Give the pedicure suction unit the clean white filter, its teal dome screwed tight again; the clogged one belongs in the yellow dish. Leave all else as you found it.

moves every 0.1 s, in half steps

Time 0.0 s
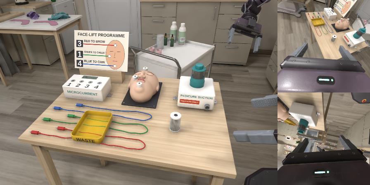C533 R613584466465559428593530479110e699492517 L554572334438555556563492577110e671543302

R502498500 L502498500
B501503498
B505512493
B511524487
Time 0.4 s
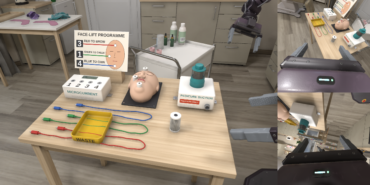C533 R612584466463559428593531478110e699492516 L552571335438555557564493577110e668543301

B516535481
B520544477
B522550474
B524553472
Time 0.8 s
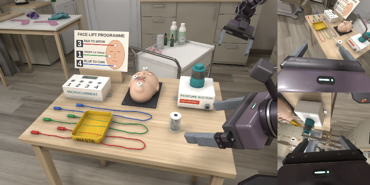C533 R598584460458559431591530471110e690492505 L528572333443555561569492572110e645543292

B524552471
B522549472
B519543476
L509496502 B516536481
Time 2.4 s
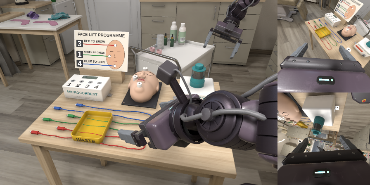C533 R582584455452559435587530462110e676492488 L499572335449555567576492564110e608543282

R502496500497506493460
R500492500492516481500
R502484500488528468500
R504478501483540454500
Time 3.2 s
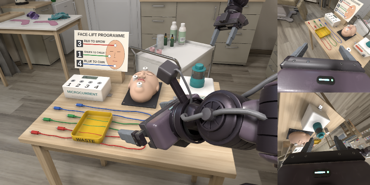C533 R582576456459574447544465417070e679488488 L499572335449555567576492564110e608543282

R500472500478572439500
R500478498481574441500e480484502
R495486493483576442500
R490494490484578446500
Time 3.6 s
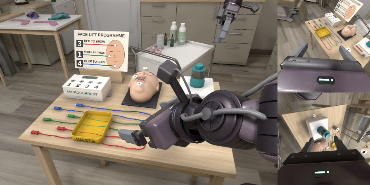C533 R581572455467584457475448418070e676486488 L499572335449555567576492564110e608542283

R485502485486580450500
R483506483489582451500
R483508483489586453500
R480508481492586457500
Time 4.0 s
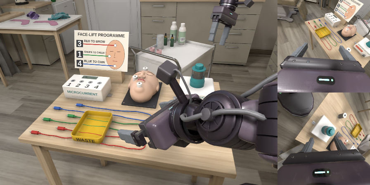C533 R576573451475591468417463459070e666488488 L499572335449555567576492564110e608542283

R482508481494588458500e437506490
R483508483495590462500e437504488
R481506483498590466500
R480506481500592467500
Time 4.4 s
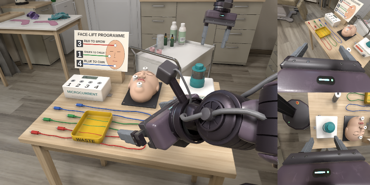C533 R571575448484596479404489524070e653490485 L499572335449555567576492564110e608542282

R484508481502592469500
R483506483505592473500e433492470
R483508483506594477500e431470466
R483506483508594480500e431458460 Le498498500
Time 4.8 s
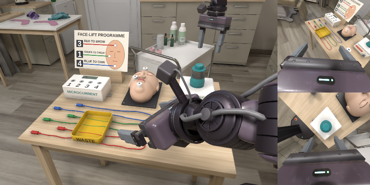C533 R567577444493599491442503582070e639489479 L499572335449555567576492564110e608542283

R485504485509584484500e437458457
R488504488510572488500e445470457
R492502491507552493500e461480467
R497500494503532495500
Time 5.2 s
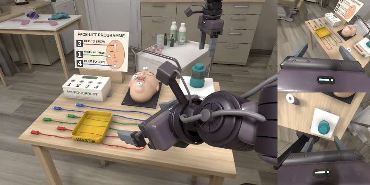C533 R564578441499600499486501599070e627481471 L499572335449555567576492564110e608543283

R502500500502516498500
R504500499
hold
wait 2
L502498500
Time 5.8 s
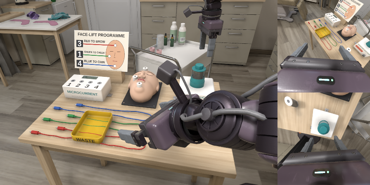C533 R563578441500600500491500600070e626482470 L499572335450555567576492564110e608543282

R504498499
R506498501
hold
hold
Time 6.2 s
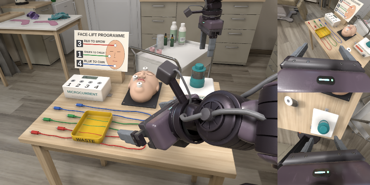C533 R564578441500600500491500600070e626482470 L499572335449555567576492564110e608543282

hold
R502502498500508500485
R500508498500518500500
R496516499500534500500
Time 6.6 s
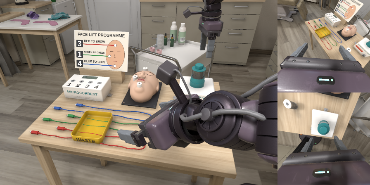C533 R563579441500600500501500600068e626483470 L499572335449555567576492564110e608543282

R492522500500548500500e485512487
R490528500502558502500e483510485
R490530500502560502494e485522487
R494534499500552500500e488532488
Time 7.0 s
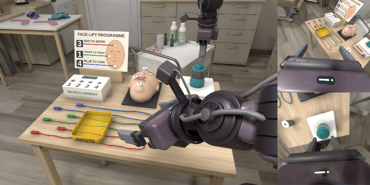C533 R561586441500600500542500591049e623487467 L499572335450555567576492564110e608542283

R496534499500538500500
R498530500500520502500
R502524500500508502500
R504518499
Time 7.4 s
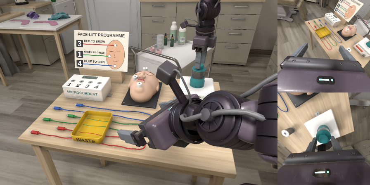C533 R560593441500600501555499584049e622492466 L499572335450555567576492564110e608542283

R504510499500500500460
R502504500500498500460
R502500500500498500460
hold
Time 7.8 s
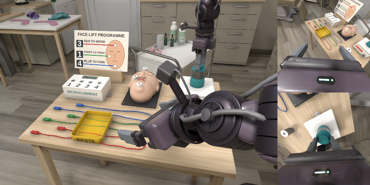C533 R560594440500600501554499584038e622493465 L499572335450555567576492564110e608542283

R504498501500500500460
R504498501500500500467
hold
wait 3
R504498499500454500500
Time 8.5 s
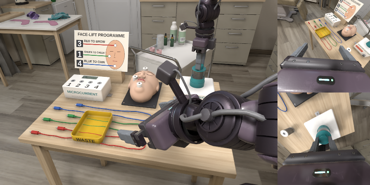C533 R560594440500600500554499584032e622493465 L499572335450555567576492564110e608542283

R504498499498408500500e490472492
R504498499498390500500
R504498499498390500500
R504498499498390500500e488464488
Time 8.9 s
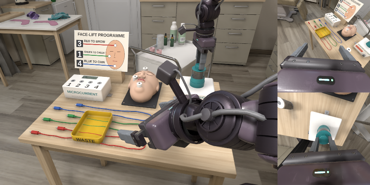C533 R560594441500600501482499598032e620487464 L499572335449555567576492564110e608542283

R504498497498390500500
R504498497500390500500
R504498497500390500500e492484487
R504498497500392498500e494492491
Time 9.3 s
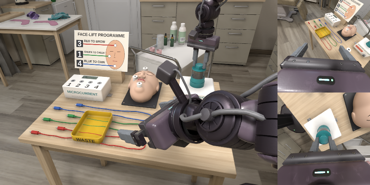C533 R560594441499600500414499552032e618480461 L499572336449555567576492564110e608542283

R506498497500392498500e495500493
R506498497500390498500e498504498
R506498497498390498500e498506498
R507498497500390498500e497500496
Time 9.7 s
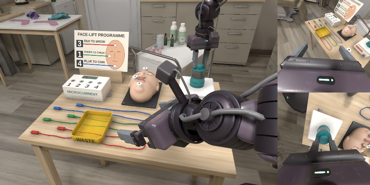C533 R559593441499600500404499472032e618480461 L499572336450555567576492564110e608542283

R507498497500390498500e495502493
R507498497500390498500e497500496
R507498497500390498500e495498493
R509498496500392498500e495502495
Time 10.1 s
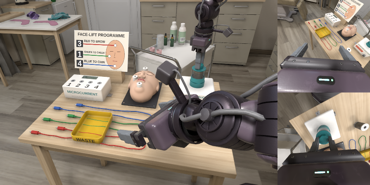C533 R559593441499600500457499410032e618479461 L499572335450555567576492564110e608543282

R510498498500392498500e498508498
R510498498500390498500e498506498
R510498498502390498500e495504495
R510498500502390500500e495500493
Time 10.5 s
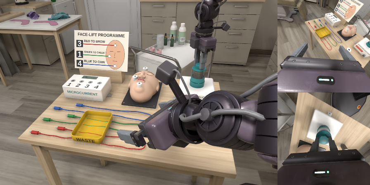C533 R559593440500600500538500408032e618479461 L499572335450555567576492564110e608542283

R508498500502394500514e495500493
R508498500502410500500e495500493
R508498500502432500518e498506498
R508498500502464500500e498508498
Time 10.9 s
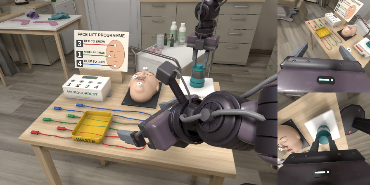C533 R559593440500600500588500452032e618479460 L499572335450555567576492564110e608542283

R508498500500488500500e498508498
R504498501
R502498502500510500500
R502500500502548500500
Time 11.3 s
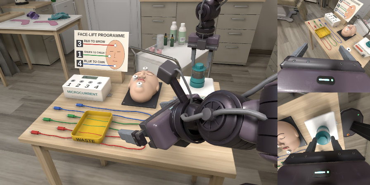C533 R560593440500600500589499455050e618480461 L500572335450555567576492564110e608542283

R500498500502588500500
R502498502500606500500
R504500501500610502500
R504500501500610502500
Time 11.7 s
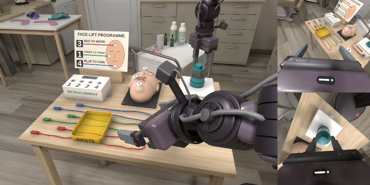C533 R560593440500600500535500406050e620487464 L499572335450555567576492564110e608542283

R502498500500608500500
R502498500500608500500
R504498499500608500500
R504498499500610500500
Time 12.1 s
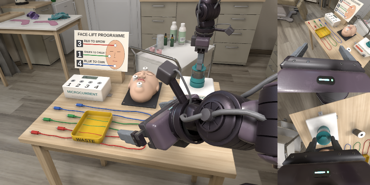C533 R560593440500600499455500411050e623494466 L499572335450555567576492564110e608542283

R502500502500610500500e502522500
R504500501500608500500
R504498499500610500500e500514498
R504498499500610500500
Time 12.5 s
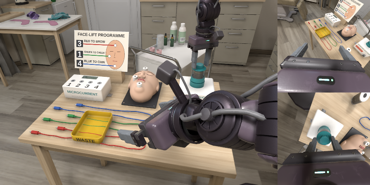C533 R560593441500600499403500475050e624499467 L499572335449555567576492564110e608543282

R502498500502608500500e493502493
R504500499500608500500e493496495
R502498500500610500500e493496495
R502498500500610500500e497500496
